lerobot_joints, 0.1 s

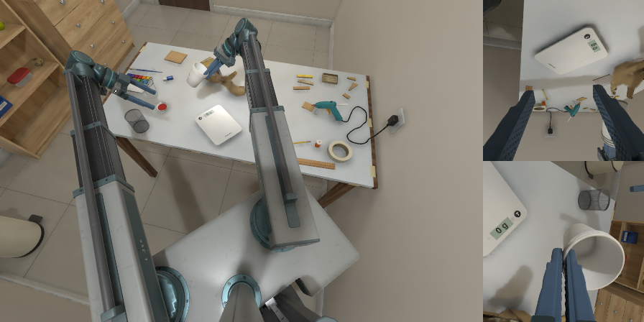R joints 25 132 125 45 -90 10, 716 -295 265, 29 64 -71, 46 56 69, 3. L joints -5 150 180 41 -102 -105, 715 -43 260, -27 -62 -73, 91 -41 1, 70. Torso joints 696. Camera 16 -34 877, 39 -24 -89, -53 -85 0
{"right_j1.pos": 25.0, "right_j2.pos": 131.7, "right_j3.pos": 125.3, "right_j4.pos": 44.7, "right_j5.pos": -90.5, "right_j6.pos": 10.1, "right_grip.pos": 4, "left_j1.pos": -5.0, "left_j2.pos": 150.5, "left_j3.pos": 180.4, "left_j4.pos": 41.2, "left_j5.pos": -102.5, "left_j6.pos": -104.6, "left_grip.pos": 88, "t1.pos": 696.5}

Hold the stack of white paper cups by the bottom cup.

{"right_j1.pos": 23.1, "right_j2.pos": 109.8, "right_j3.pos": 103.5, "right_j4.pos": 47.9, "right_j5.pos": -89.4, "right_j6.pos": 6.8, "right_grip.pos": 0, "left_j1.pos": -5.0, "left_j2.pos": 150.5, "left_j3.pos": 180.5, "left_j4.pos": 41.2, "left_j5.pos": -102.5, "left_j6.pos": -104.6, "left_grip.pos": 88, "t1.pos": 696.5}
